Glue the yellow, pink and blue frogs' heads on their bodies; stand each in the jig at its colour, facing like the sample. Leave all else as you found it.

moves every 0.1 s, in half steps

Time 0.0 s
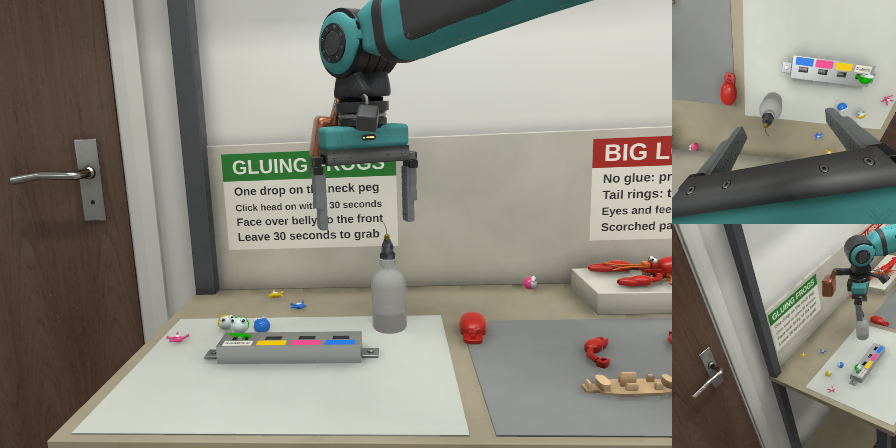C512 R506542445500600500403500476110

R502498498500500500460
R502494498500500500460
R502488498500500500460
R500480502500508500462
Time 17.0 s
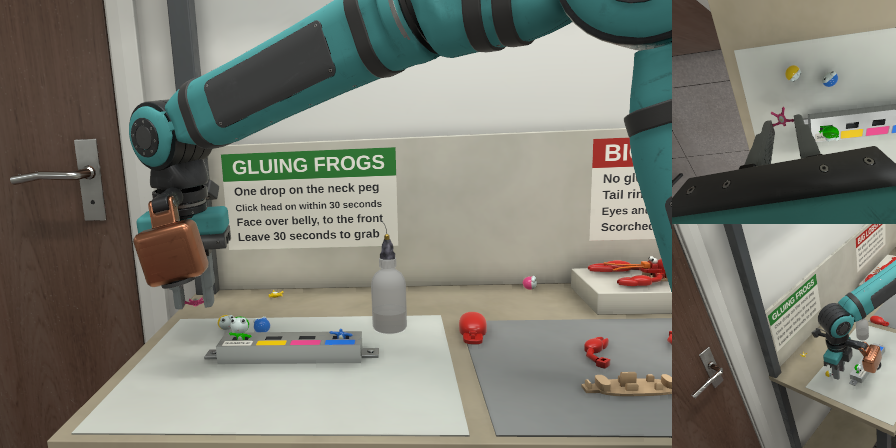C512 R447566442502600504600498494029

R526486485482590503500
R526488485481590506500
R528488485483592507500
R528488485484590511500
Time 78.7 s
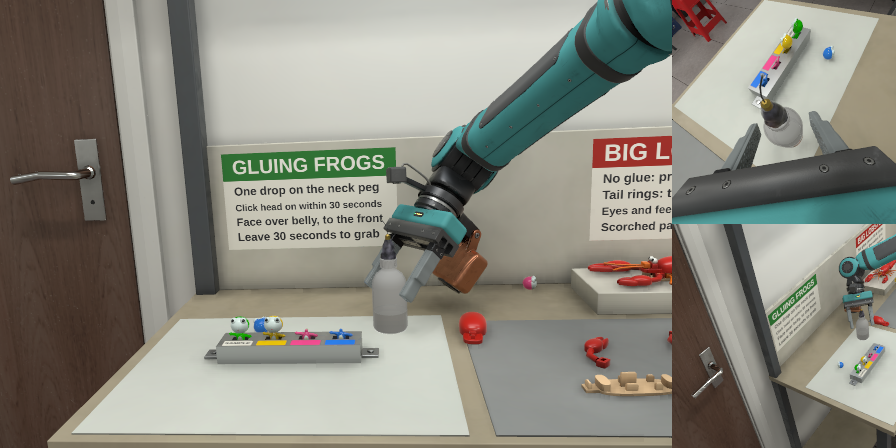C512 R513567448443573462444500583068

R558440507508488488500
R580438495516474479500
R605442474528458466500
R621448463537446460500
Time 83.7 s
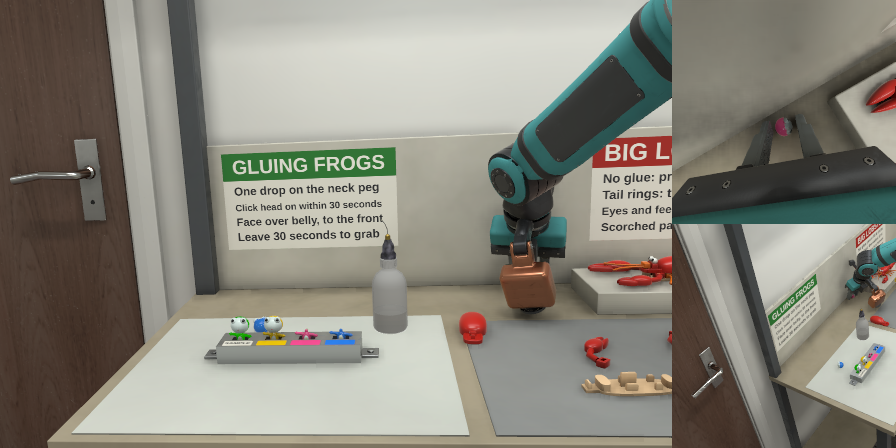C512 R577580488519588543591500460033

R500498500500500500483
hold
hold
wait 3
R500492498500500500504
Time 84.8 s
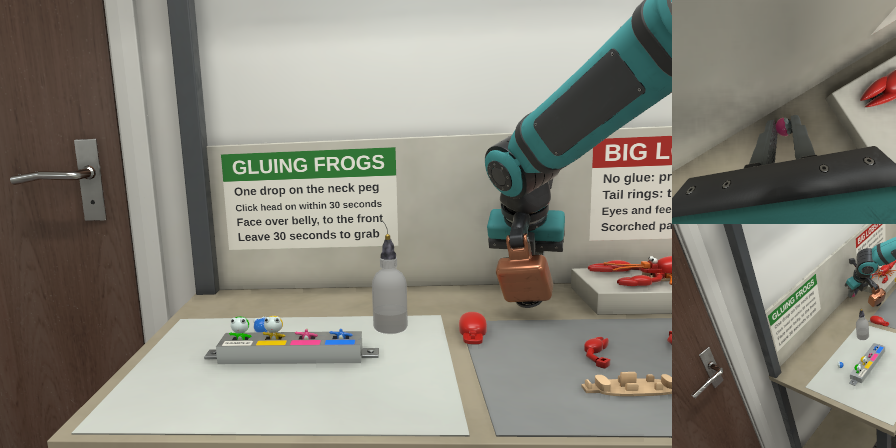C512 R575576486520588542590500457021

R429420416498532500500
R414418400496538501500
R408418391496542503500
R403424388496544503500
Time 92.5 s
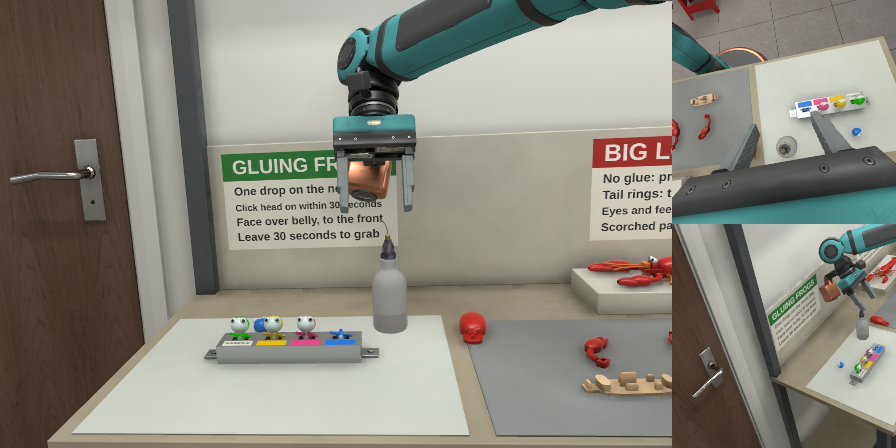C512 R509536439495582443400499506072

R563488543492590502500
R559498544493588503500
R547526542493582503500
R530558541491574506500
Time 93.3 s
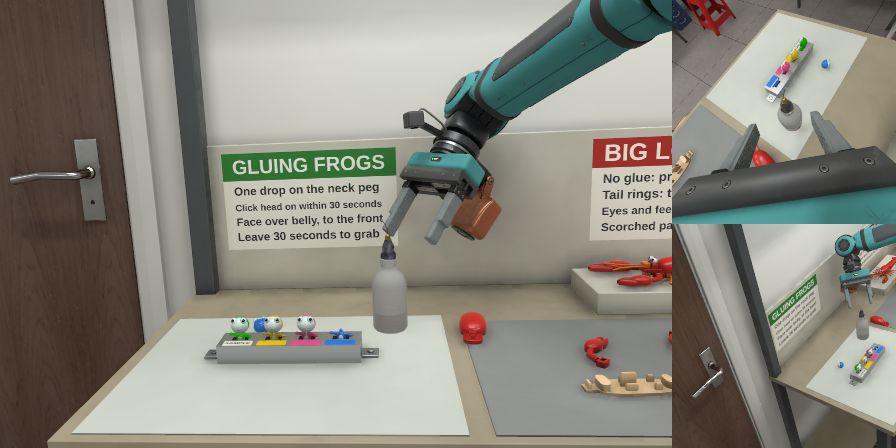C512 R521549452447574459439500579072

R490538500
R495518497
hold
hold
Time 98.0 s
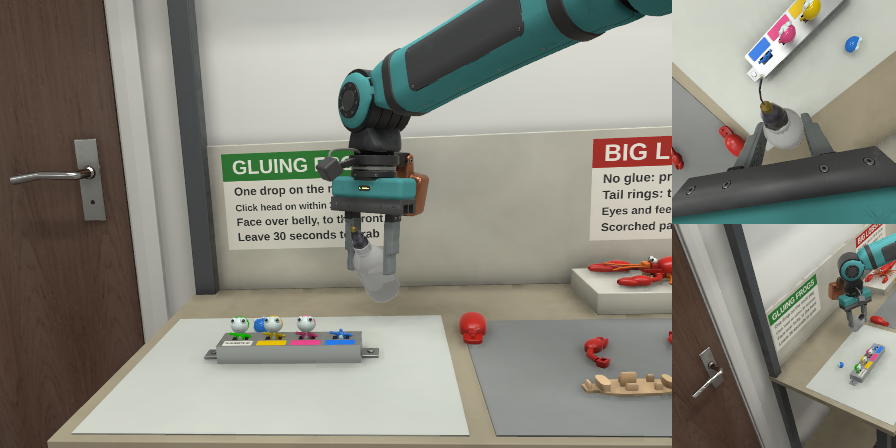C512 R507560450497600495416500554047

R478510514574448459500
R476522515577448465500
R474532515580450472500
R474546515577452479500
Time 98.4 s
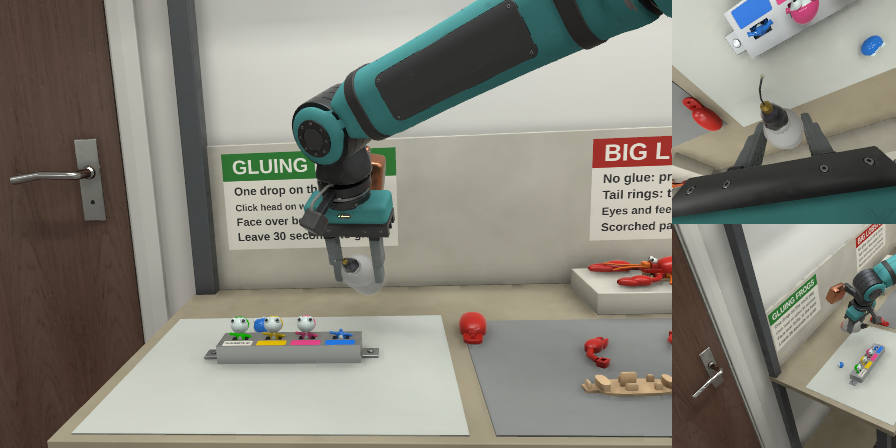C512 R503564453512592538404501528047

R474554513568456485500
R479550506551466490500
R486542501532478496500
R496528499
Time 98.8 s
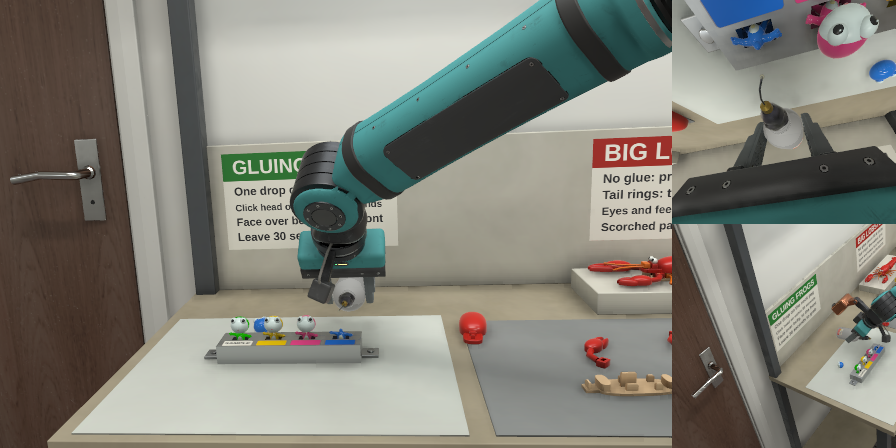C512 R499572455507577563401501511047

hold
hold
hold
hold
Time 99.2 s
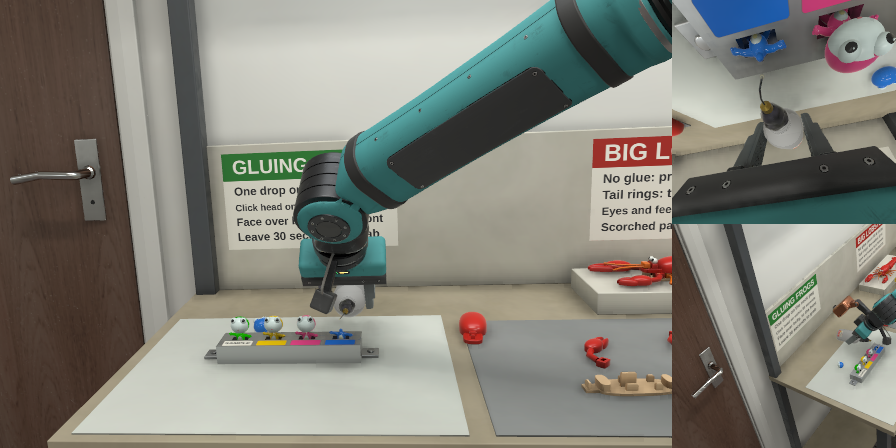C512 R499573455507577564400500510047

hold
hold
hold
R502500500504500499500
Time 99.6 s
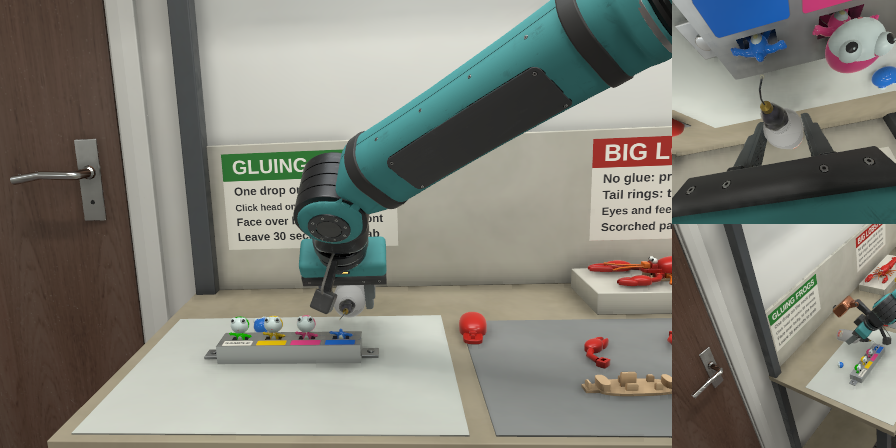C512 R500573455507577564400500510047

R502500502508500500500
R504498501512500500500
R504492501518500499500
R504482501526500497500
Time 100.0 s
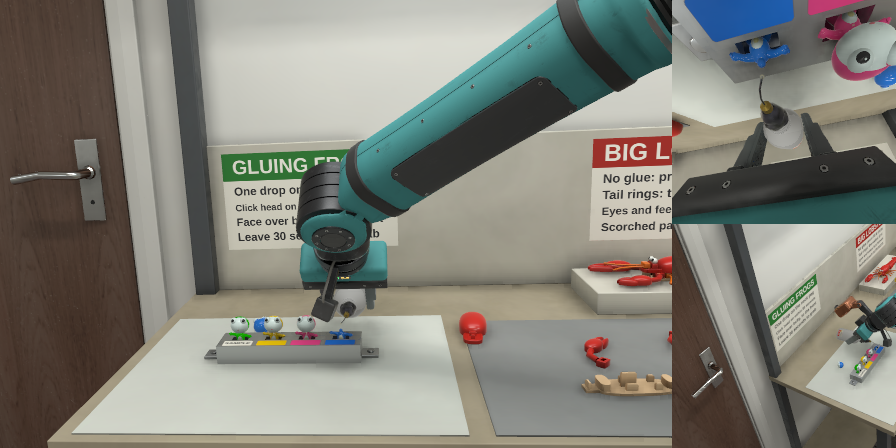C512 R500573455507572569400500510047

R502474500532500496500
R502466498538500497500
R501464496538500497500
R501468496532500498500
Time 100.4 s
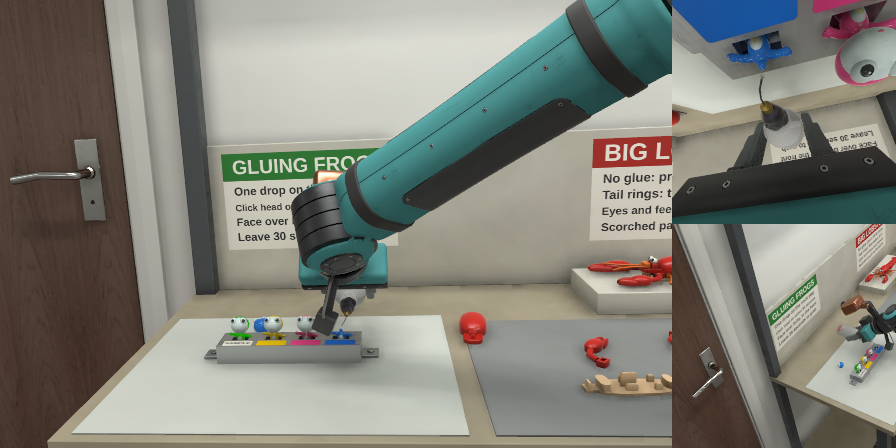C512 R500568455508557582401500510047

R499478496524500497500
R500486498
hold
hold
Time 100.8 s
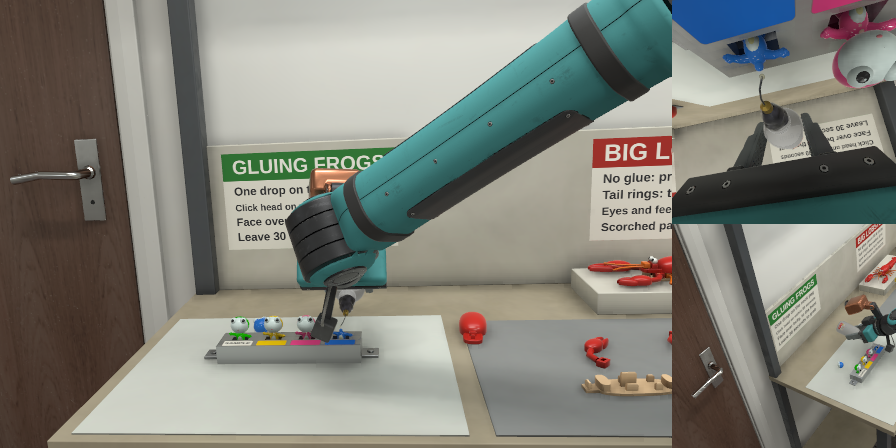C512 R500566455509550586401500510047

hold
hold
hold
hold
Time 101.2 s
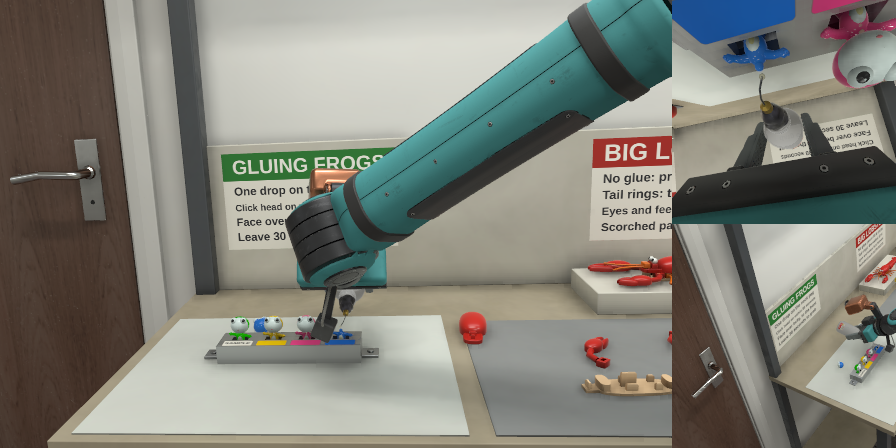C512 R500566455509550586401500510047

hold
hold
hold
hold
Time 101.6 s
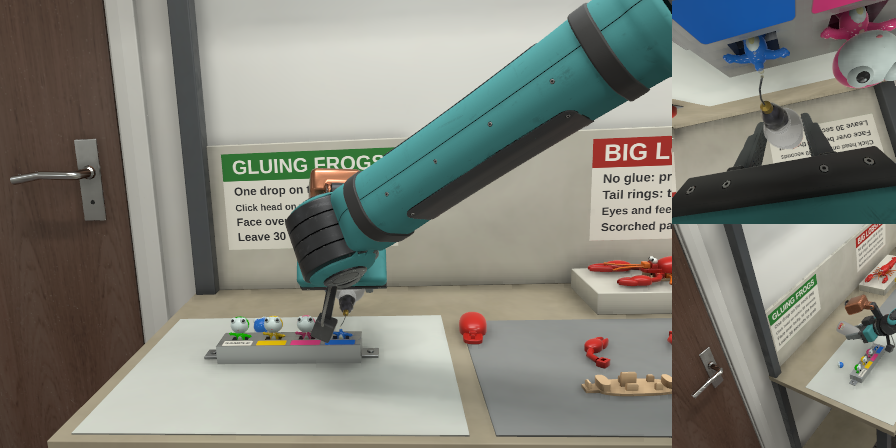C512 R500566455509550586401500510047

hold
R502500500496500501500
R502506500490500502500
R504516501480500502500
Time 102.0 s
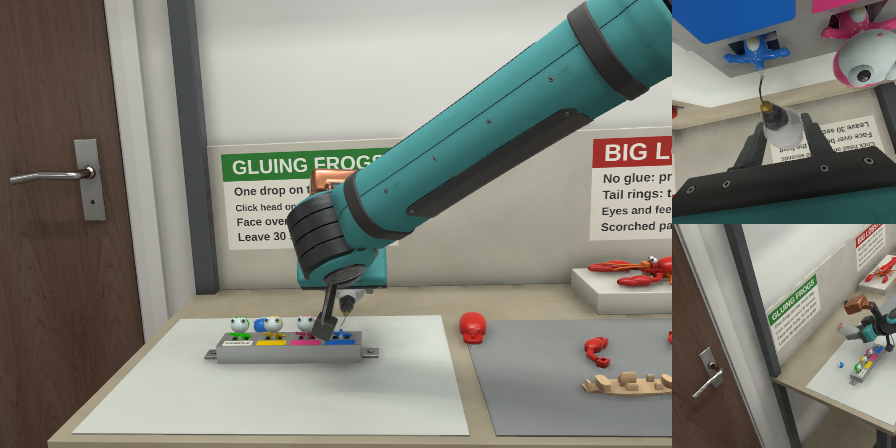C512 R500567455509552585401500510047

R504524501470500504500
R502528502464500505500
R502528500460500506500
R500522498466500504500
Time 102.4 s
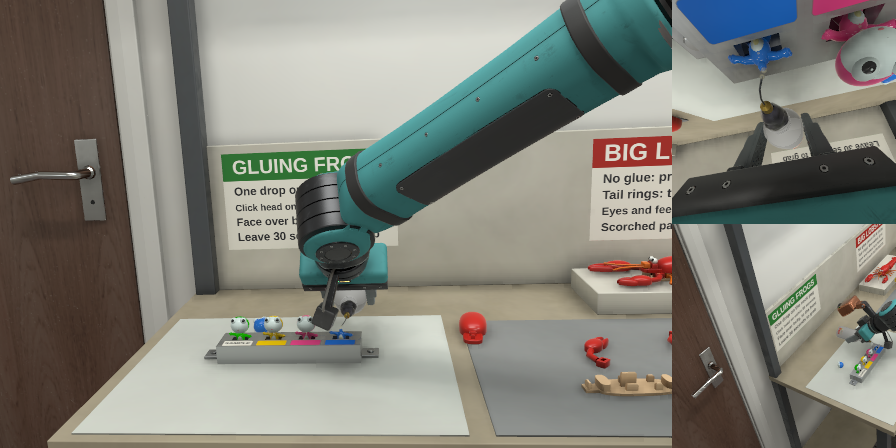C512 R500572455508568573401500510047

R500512498472500503500
R501504496480500502500
hold
R502498498494500501500
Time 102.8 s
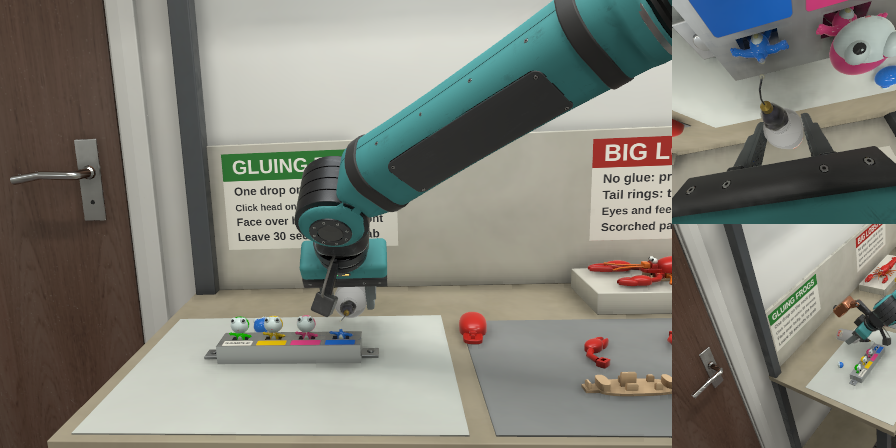C512 R500573455507576565401501510047

hold
hold
hold
hold
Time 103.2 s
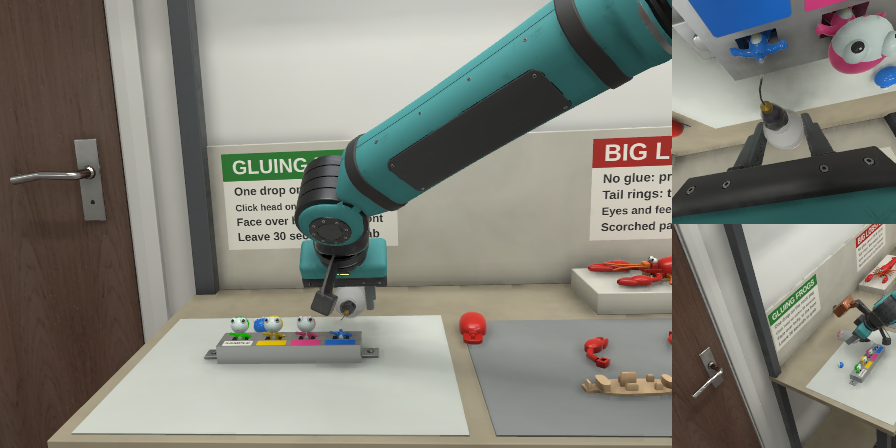C512 R500573455507576564401500510047

hold
hold
R504496499
hold
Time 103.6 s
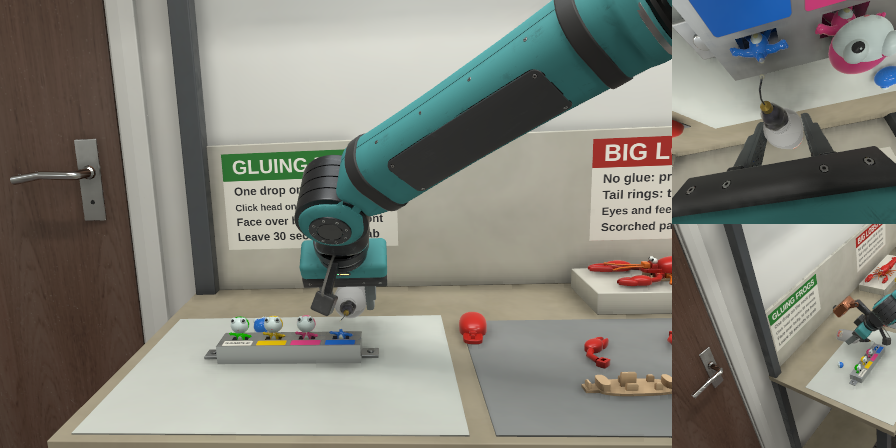C512 R500573455507576564401500510047

hold
hold
hold
R502492498
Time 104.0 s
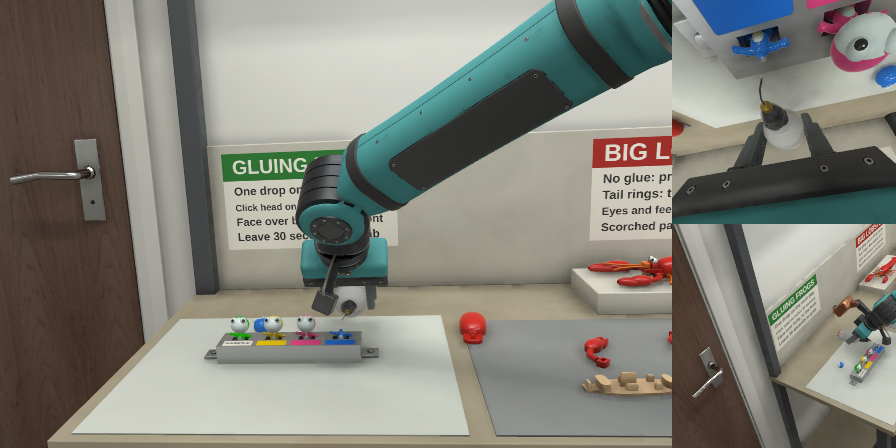C512 R500573455507576564401500510047

R504484497496502501500
R507468495484508503500
R513454491471518506500
R520446488451530509500
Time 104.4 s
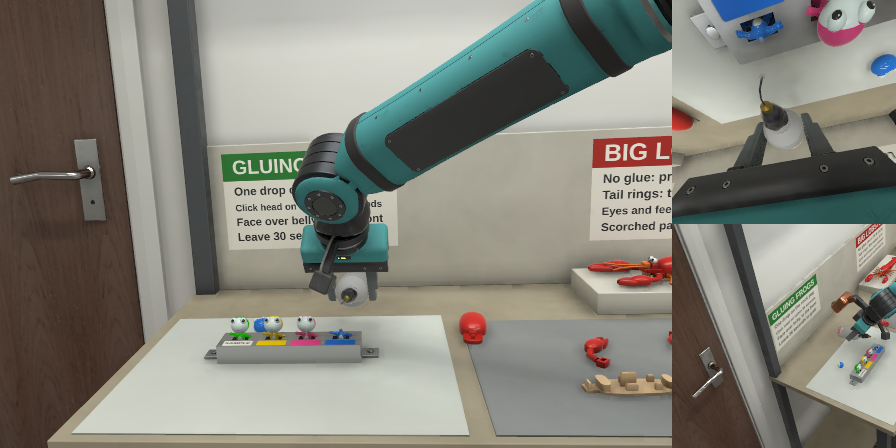C512 R501569454509582557401500516047

R524446485438540514500
R523456483427544522500
R521466484424546527500
R520474486425548533500
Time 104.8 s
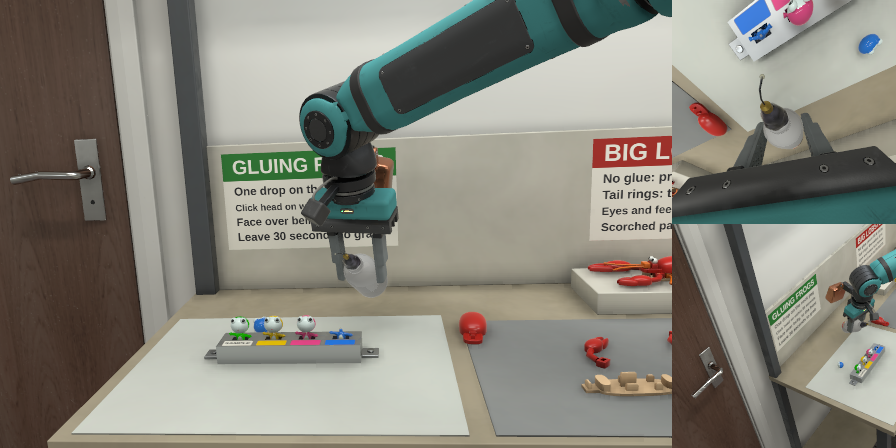C512 R505563452508598519408500539047

R520480486426548537500
R518484488429550542500
R520486488432550548500
R522494488437550553500
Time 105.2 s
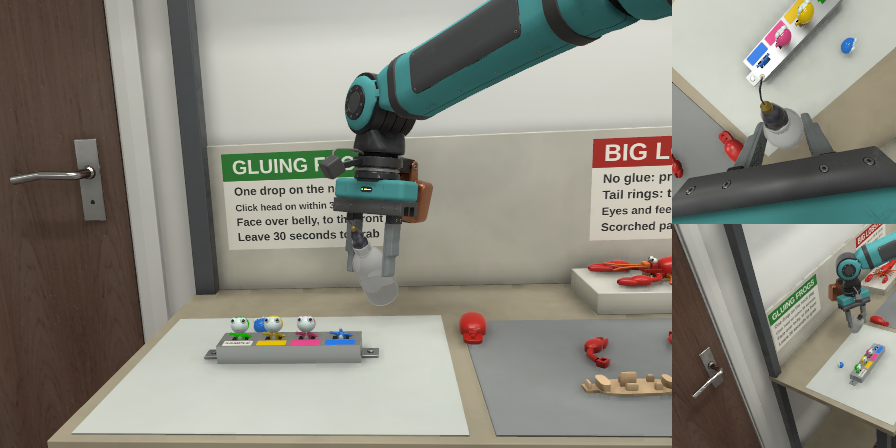C512 R507561450485597481422500563047

R524502487440548556500
R524512487447546555500
R522520490457540551500
R517524491470530536500
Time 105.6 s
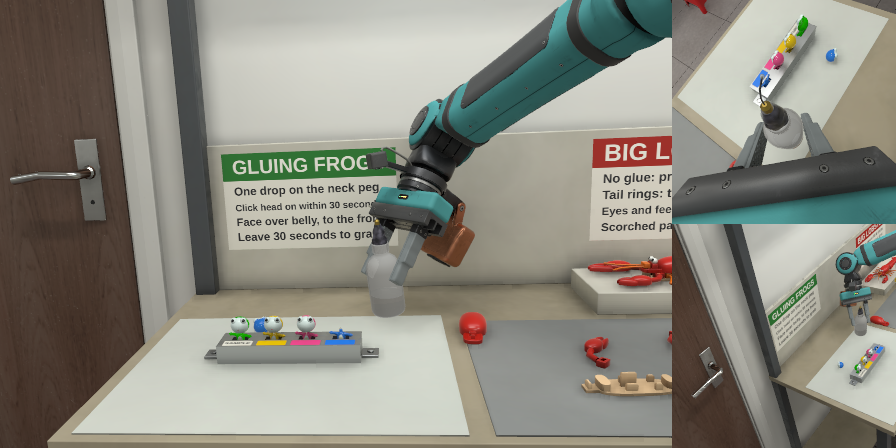C512 R510562449454581464438500578047

R511528494482518524500
R505526495
R502524498
hold
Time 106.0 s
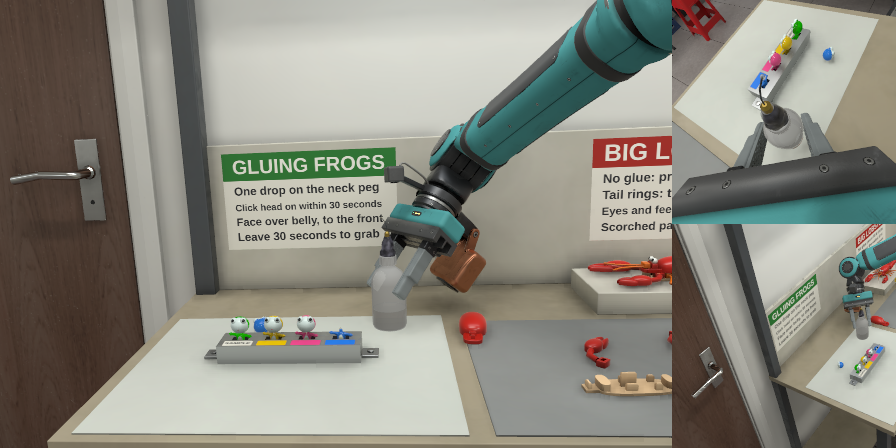C512 R512567448443573462444500583047

R502506498500500500521
hold
hold
hold
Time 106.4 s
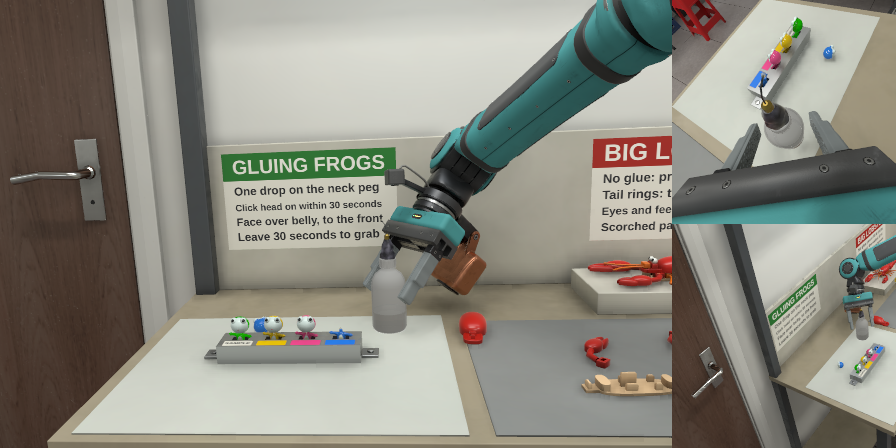C512 R512568448443573462444500583068

hold
hold
R504494501
R507486505
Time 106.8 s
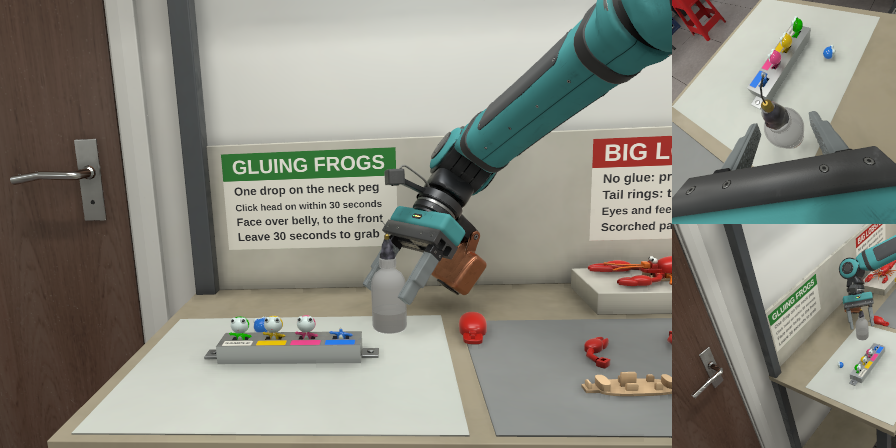C512 R512568448443573462444500583068

R518468511
R529448515502498498500
R538424517508494488500
R543404514516488477500
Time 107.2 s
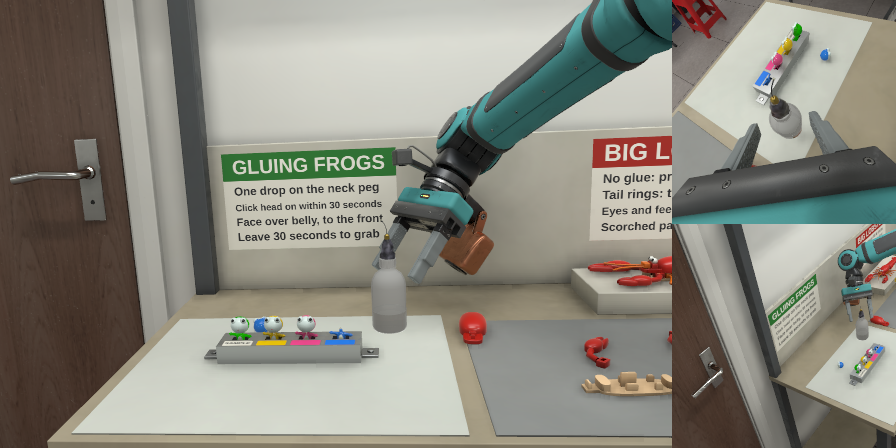C512 R516560451446575462443500582068

R545384510529480462500
R539372503538470454471
R518380499546460451500
R489404498546448454500
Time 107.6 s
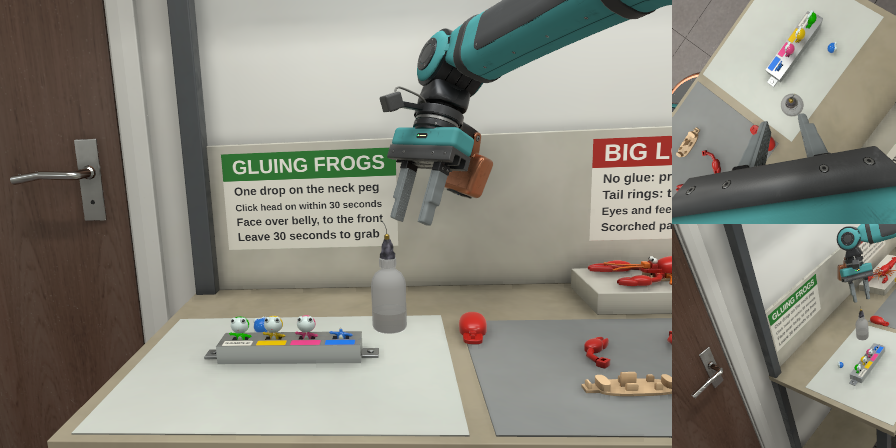C512 R522541451472592473430500572039

R451438499544436463500
R418468499539426472500
R398490499537422479500
R390502499538420485500
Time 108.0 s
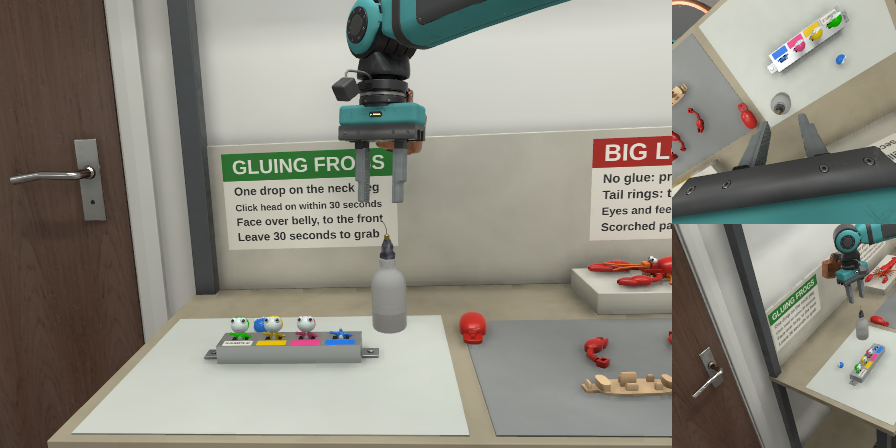C512 R509536452496599489408500539039

R391522496537422491500
R391546494534424496500
R393574492530430498500
R394594490529432501500
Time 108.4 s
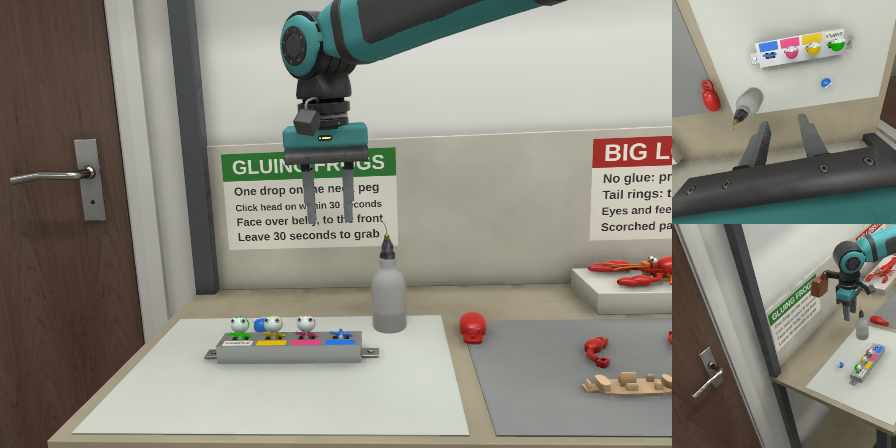C512 R492543451501600507400501498039

R394606490527434505500
R398610489526436507500
R403608492524440510500
R413602494520448510500
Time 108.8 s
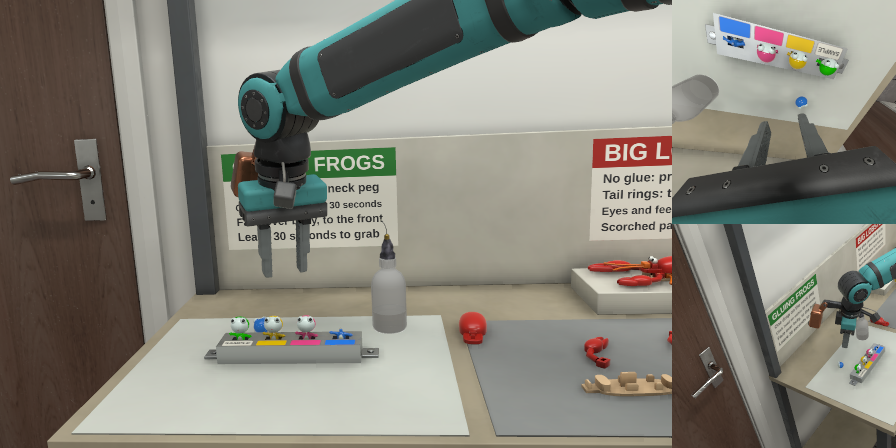C512 R475560450493598520407501463039

R436584498516462509500
R461564499510476508500
R482538501
hold
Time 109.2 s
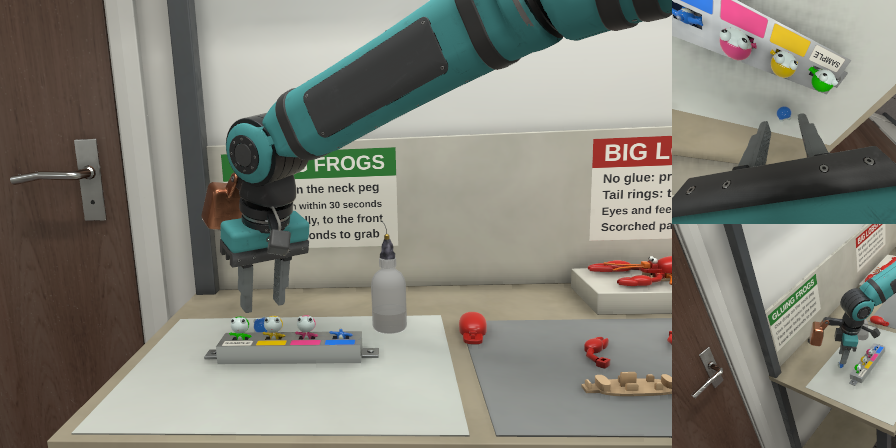C512 R468571450487596524413500451039

R500506500
hold
hold
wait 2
R502502500500494500500
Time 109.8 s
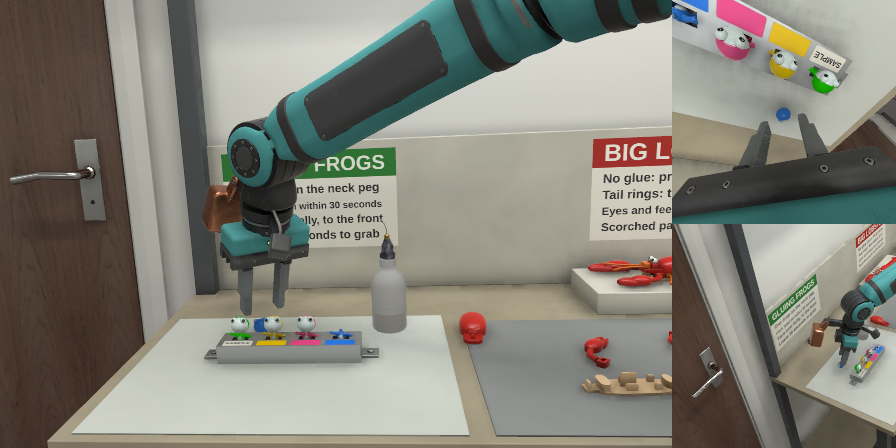C512 R468571450486596524413500451039

R502508500500488500500
R501520504500478500500
R499530506500474500500
R499536506500478500500
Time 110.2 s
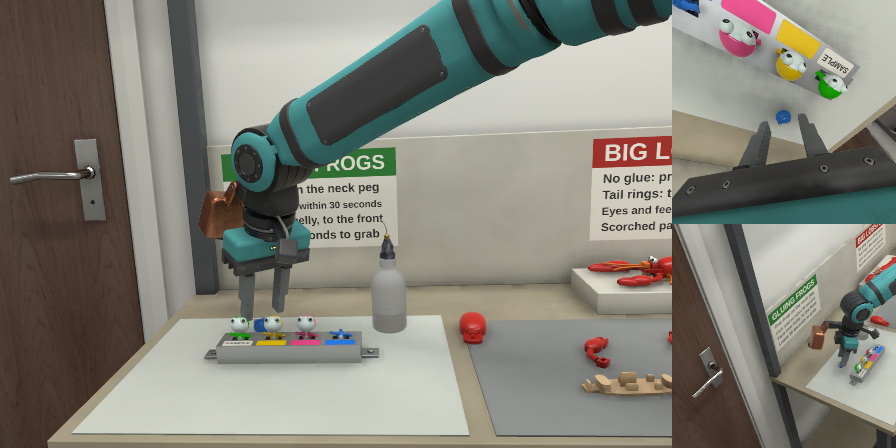C512 R468574451484596523418500443039

R497536507
R497526505
R499518504
hold
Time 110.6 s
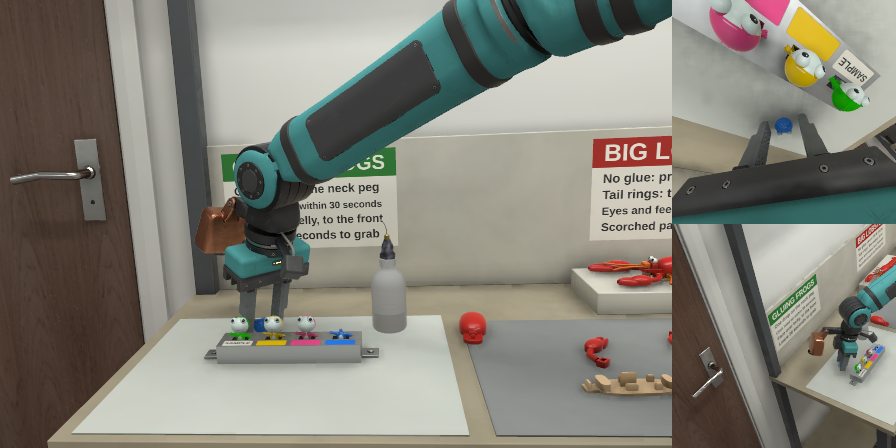C512 R467579452483596522421500438039

hold
R502498498
R502498498500500500479
hold
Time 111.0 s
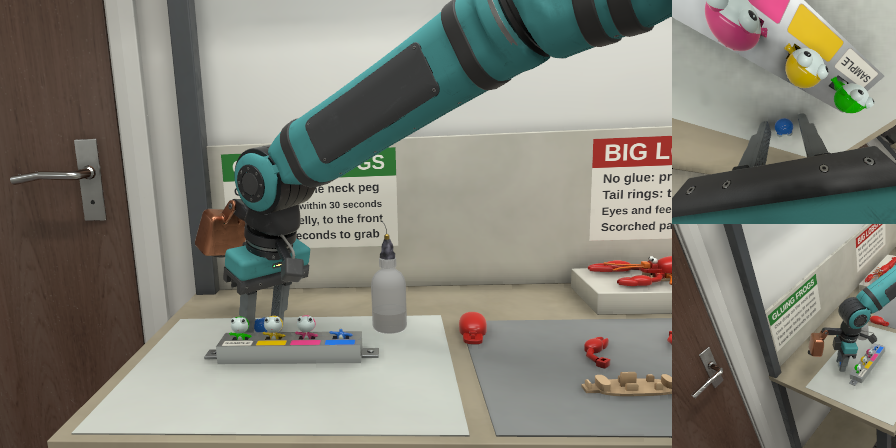C512 R467580452483596522421500438038

hold
hold
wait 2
R502490500500500500504
R504482497500498500500
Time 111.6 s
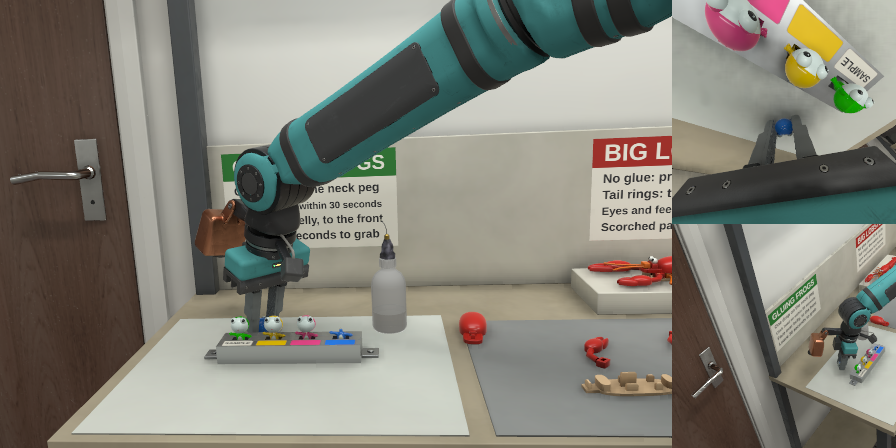C512 R467580452483596522421500438023

R507464497500486500500
R513446491500472500500
R524434487500450500500
R531428482500430500500
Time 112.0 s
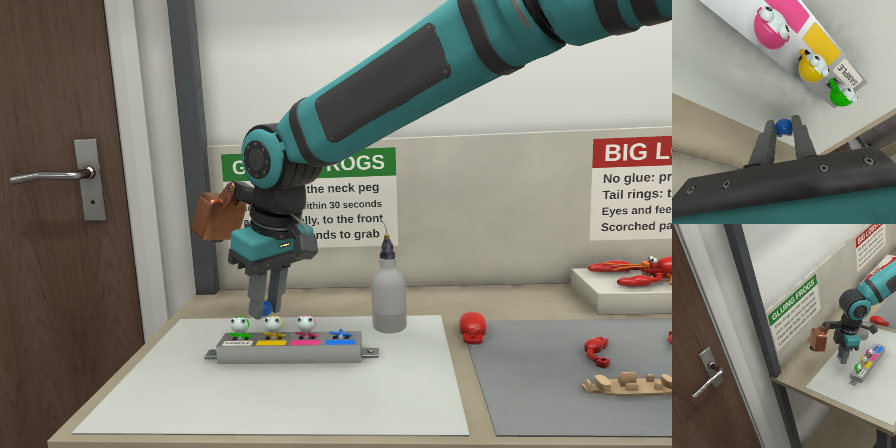C512 R469572451480596518433500426023

R539430478500416500500
R540434476500408498500
R541450472498406498500
R541462470498404498500
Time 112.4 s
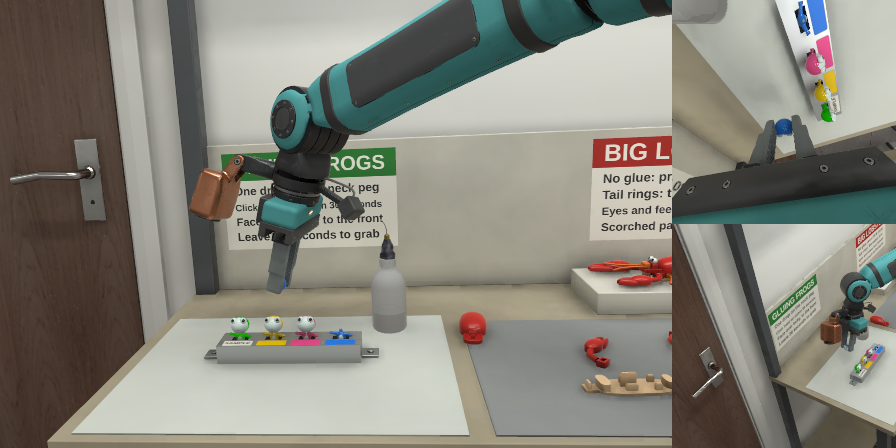C512 R475563447475597507477501403023

R540476466498404500500
R538482466500404500500
R538486466500404500500
R538486466500404500500
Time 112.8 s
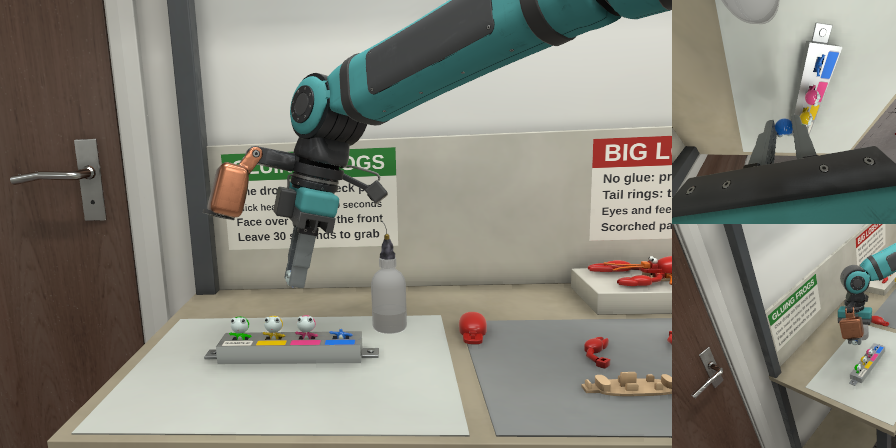C512 R481560442475597493530501404023

R540488466500406500500
R540490466498406500500
R540498464498404502500
R540508464496404503500
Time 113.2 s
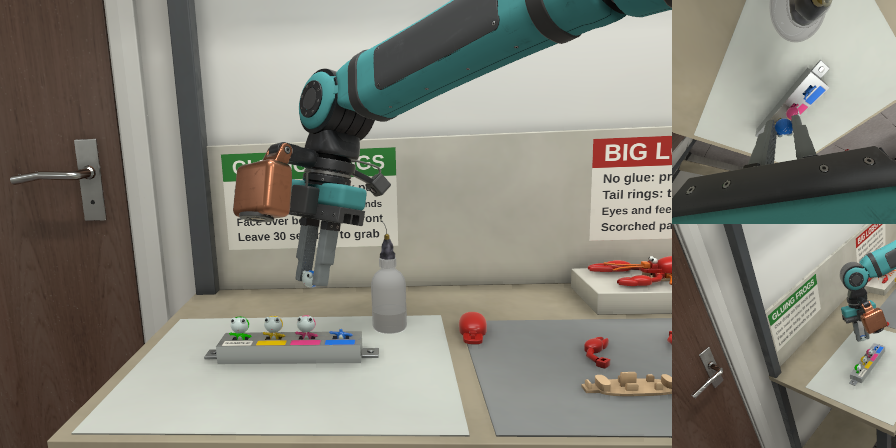C512 R487559436481596481574501432023

R540520464496404503500
R540528464494406501500
R536534467494412501500
R533536471494422501500
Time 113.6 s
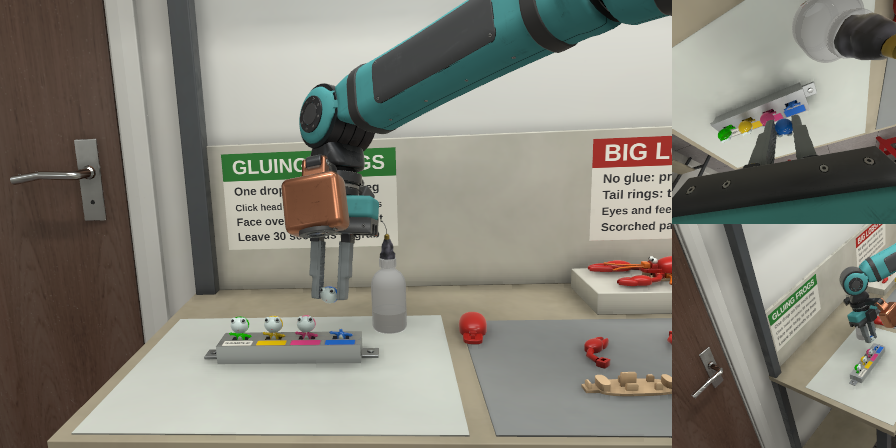C512 R493564431492595471597501477023

R524534479496444501500
R516528487498466500500
R509520492
R503510495500494500500
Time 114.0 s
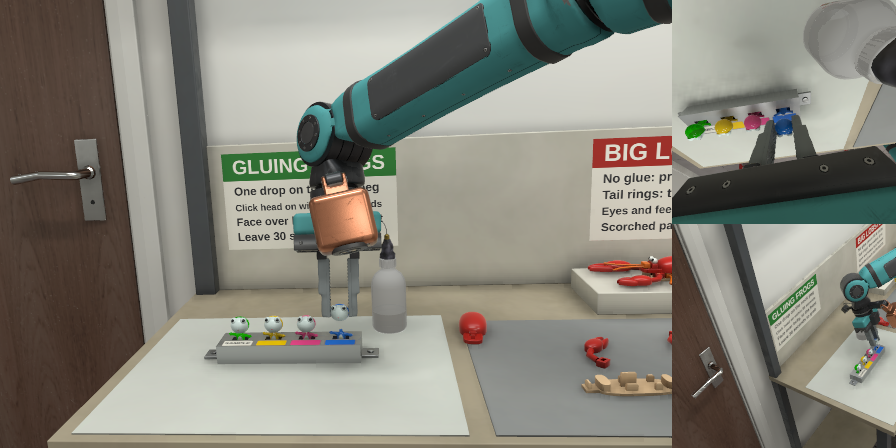C512 R496568429497595469600501496023

hold
hold
R502498500
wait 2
R502500500
R502504500
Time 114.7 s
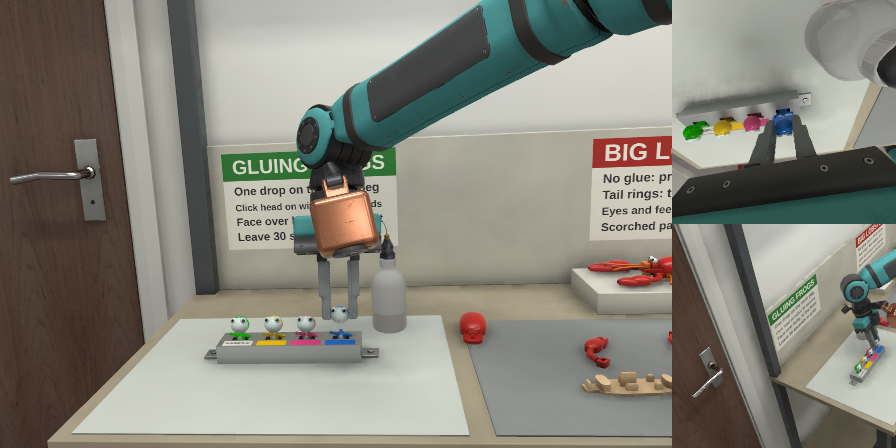C512 R496569429498595469600501497023

R502510500
R502514500500498500500
R502516500
R502516500
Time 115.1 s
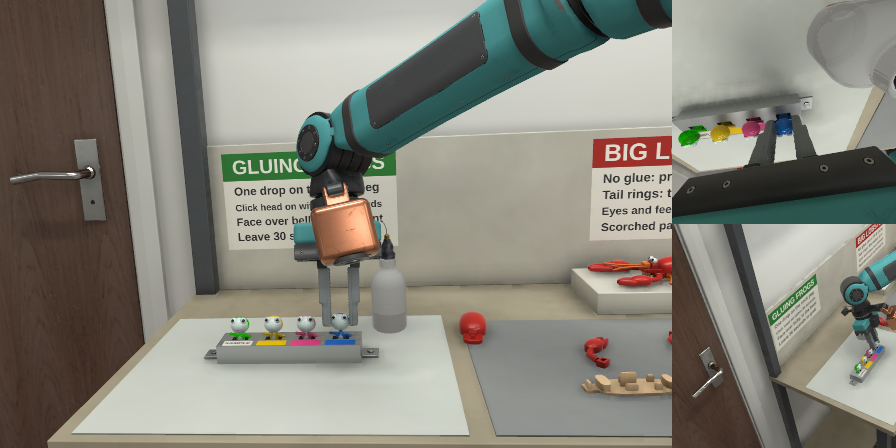C512 R496572429498595469600501498023

R502514498
R502510498
R502506498
R502502498
R502496498
R502492498
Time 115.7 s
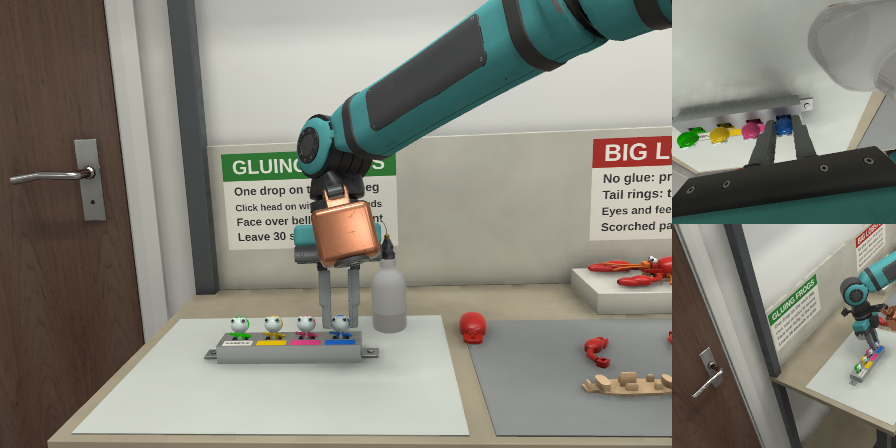C512 R496572429498595469600501498023

R502490498
hold
hold
hold
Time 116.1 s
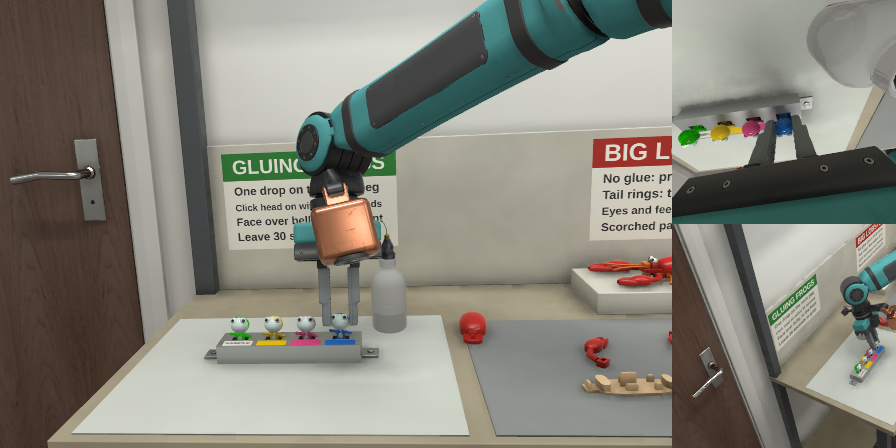C512 R496571429498595469600501498023

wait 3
R502498500
R502500500
R502504500
R502504498500502500510
R502502498500502500508
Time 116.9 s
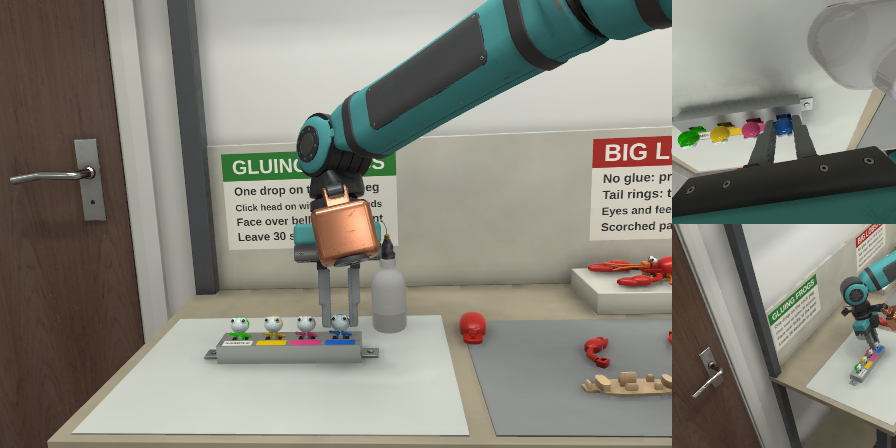C512 R496572429498595469600501498023

hold
hold
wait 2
R502492500
R502484500
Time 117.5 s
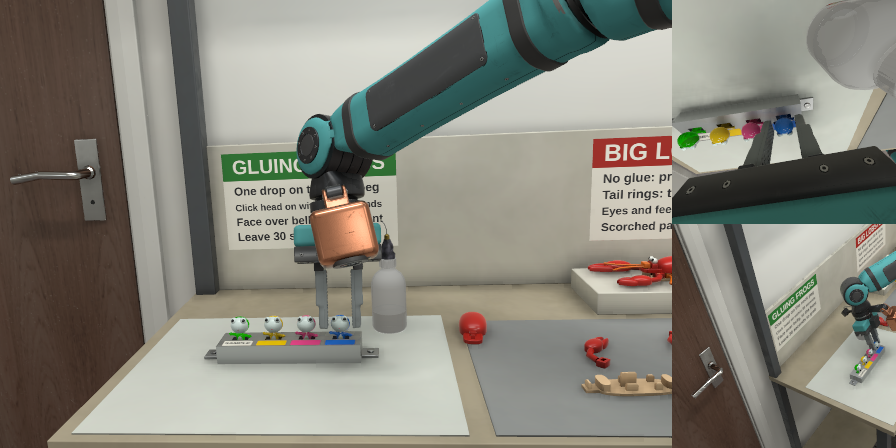C512 R496572429498595469600501497031

R498460500500508500500
R495440497500518500500
R488430492500540500500
R481434487500562500500
